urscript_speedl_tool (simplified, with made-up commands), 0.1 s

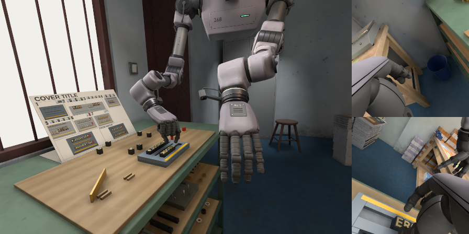R -32 217 604, 8 100 -4, 77 -8 -64, 15, tips 15 25 124, 22 66 125, 5 44 64, -12 43 57, -28 40 51. L 110 187 352, 0 100 0, 25 0 97, 96, tips 15 12 123, 26 -105 124, 5 -106 125, -16 -106 122, -40 -102 103. Base. Camera 292, -1 21 98, 100 5 0

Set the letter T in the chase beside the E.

right: speedl(in_tool([-0.038, -0.116, -0.063, 0.03, -0.10, 1.08]), a=5)
right: rq_move(212)
right: set_thumb([0.000, 0.000, 0.000])
right: set_index([0.000, 0.000, 0.000])
right: set_middle([0.000, 0.003, 0.012])
right: set_ring([0.000, 0.000, 0.000])
right: set_little([0.002, -0.006, 0.013])
left: speedl(in_tool([0.000, 0.000, 0.000, 0.00, 0.00, 0.00]), a=5)
left: rq_move(0)
left: set_thumb([0.000, 0.000, 0.000])
left: set_index([0.000, 0.000, 0.000])
left: set_middle([0.000, 0.000, 0.000])
left: set_ring([0.000, 0.000, 0.000])
left: set_little([0.000, 0.000, 0.000])
set_base([0.000, 0.000, 0.00])
